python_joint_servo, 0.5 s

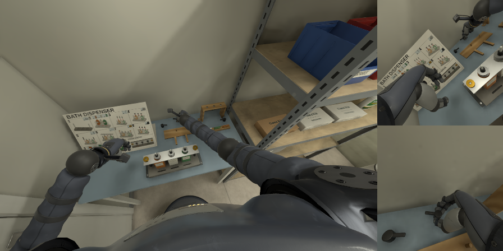R joints 37 1 -40 42 -10 -37 90, 690 -74 35, 26 38 -89, 83 -56 0, 13, tips 15 33 124, 24 62 125, 6 61 125, -9 40 58, -21 39 53. L joints -2 39 -17 135 22 -81 28, 406 213 217, 0 0 -100, -98 18 0, 37, tips 15 -21 124, 24 -73 125, 6 -72 125, -10 -41 66, -21 -39 60. Torso joints 924. Base. Camera 121 -16 765, 56 -13 -82, -23 -97 0
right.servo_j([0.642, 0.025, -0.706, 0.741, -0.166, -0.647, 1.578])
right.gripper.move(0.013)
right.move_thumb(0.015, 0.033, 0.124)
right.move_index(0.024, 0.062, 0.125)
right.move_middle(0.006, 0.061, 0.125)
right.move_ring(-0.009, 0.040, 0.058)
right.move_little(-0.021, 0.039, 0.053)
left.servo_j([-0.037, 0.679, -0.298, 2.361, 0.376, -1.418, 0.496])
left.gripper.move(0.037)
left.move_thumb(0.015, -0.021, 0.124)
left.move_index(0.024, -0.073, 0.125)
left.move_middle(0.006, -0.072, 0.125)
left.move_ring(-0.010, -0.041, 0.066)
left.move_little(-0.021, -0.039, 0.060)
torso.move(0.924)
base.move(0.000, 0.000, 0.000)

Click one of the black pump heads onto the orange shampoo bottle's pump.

right.servo_j([0.594, 0.306, -0.900, 1.266, 0.398, -0.727, 1.044])
right.gripper.move(0.000)
right.move_thumb(0.018, 0.058, 0.114)
right.move_index(0.022, 0.048, 0.120)
right.move_middle(0.005, 0.049, 0.119)
right.move_ring(-0.010, 0.042, 0.056)
right.move_little(-0.021, 0.041, 0.052)
left.servo_j([-0.037, 0.680, -0.297, 2.361, 0.378, -1.418, 0.496])
left.move_index(0.024, -0.072, 0.125)
left.move_ring(-0.010, -0.041, 0.065)
